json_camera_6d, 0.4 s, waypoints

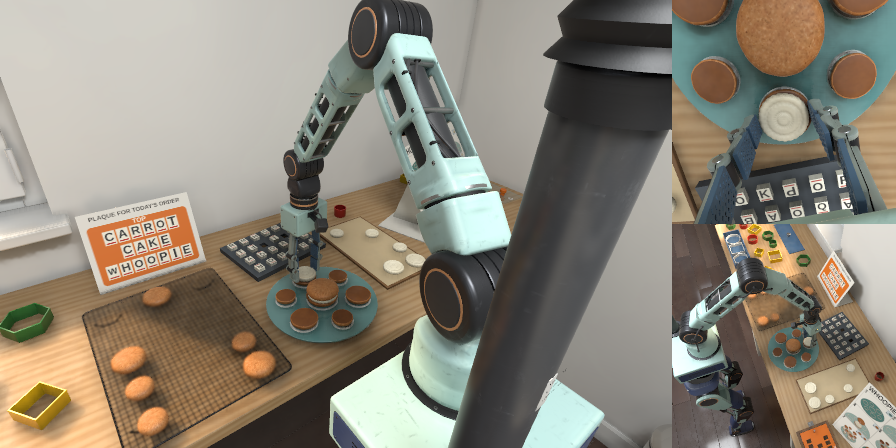R -78 109 986, -3 86 51, -69 35 -63, 57. Base. Camera 647, 3 -86 -50
{"arm": {"position": [-0.078, 0.109, 0.986], "rotation": [0.724, 0.372, -0.580, -0.689, 0.353, -0.633], "gripper": 0.057}, "base": [0.000, 0.000, 0.000]}

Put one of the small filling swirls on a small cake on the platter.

{"arm": {"position": [-0.078, 0.106, 0.985], "rotation": [0.724, 0.373, -0.580, -0.689, 0.355, -0.632], "gripper": 0.064}, "base": [0.000, 0.000, 0.000]}
